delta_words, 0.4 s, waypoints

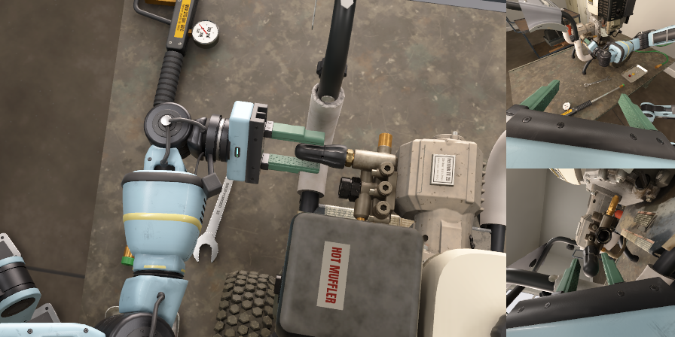R 72 842 304, 99 0 -16, -8 84 -53, 40. L -357 655 599, 70 50 -51, -68 24 -70, 110. Camera 1134, -2 95 32, 100 2 0

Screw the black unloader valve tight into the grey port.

R near 1 tipnear 51 tipleft 8 L right 0
